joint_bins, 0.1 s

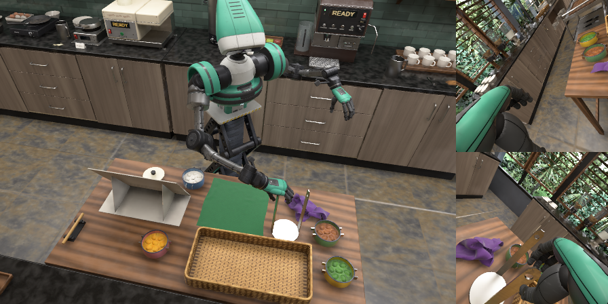R joints 51 30 -27 64 80 -72 -52, 615 -195 1058, 11 20 -97, 50 83 23, 36, tips 15 21 125, 21 72 125, 4 73 125, -13 73 121, -27 75 110. L joints -23 52 39 132 59 -72 11, 397 386 1126, 18 -1 -98, -98 7 -18, 92, tips 15 7 124, 21 -100 125, 4 -101 125, -12 -101 122, -28 -100 104. Torso joints 386. Base. Camera 1209 -868 2103, -61 42 -67, 56 83 1

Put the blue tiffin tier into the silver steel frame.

130 129 128 131 128 125 132 96 128 128 128 128 128 128 128 128 128 128 128 128 128 128 128 125 124 122 133 132 134 118 192 128 124 128 128 132 128 128 132 128 128 132 128 128 128 128 128 128 128 128
